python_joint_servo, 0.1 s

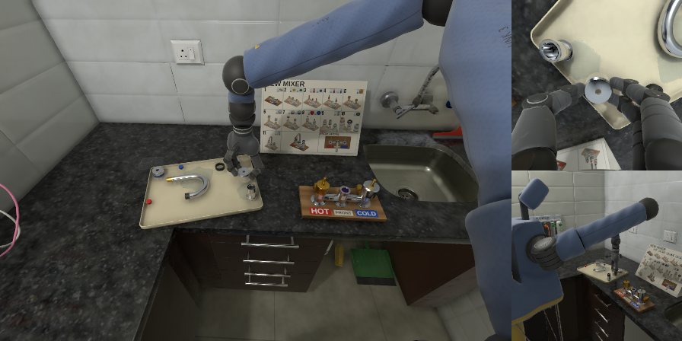R joints 112 20 -120 108 -63 13 121, 713 -28 54, 0 1 -100, 57 82 1, 37, tips 0 -30 176, 15 31 178, -15 28 178. Torso joints 660. Base. Head -6 44. Camera 140 -11 619, 71 -7 -70, -10 -99 0
arm.servo_j([1.962, 0.356, -2.093, 1.892, -1.093, 0.224, 2.107])
arm.gripper.move(0.037)
arm.move_thumb(0.000, -0.030, 0.176)
arm.move_index(0.015, 0.031, 0.178)
arm.move_middle(-0.015, 0.028, 0.178)
torso.move(0.660)
base.move(0.000, 0.000, 0.000)
head.move(-0.102, 0.766)

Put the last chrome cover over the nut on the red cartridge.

arm.servo_j([2.011, 0.422, -2.096, 1.964, -1.105, 0.239, 2.096])
arm.gripper.move(0.023)
arm.move_thumb(0.000, -0.012, 0.170)
arm.move_index(0.015, 0.015, 0.173)
arm.move_middle(-0.015, 0.014, 0.173)
base.move(0.000, 0.000, 0.001)
head.move(-0.100, 0.766)
